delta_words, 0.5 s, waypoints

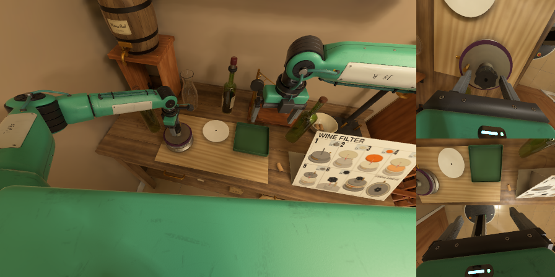R 211 414 333, 0 100 0, 100 0 -5, 110. L -167 666 476, 0 100 0, -11 0 -99, 66. Base. Head 3 58. Camera 800, 0 85 53, 100 0 0

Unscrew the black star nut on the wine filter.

R right 0 tipaway 0 L right 0 cw 58 B500500501 E503498
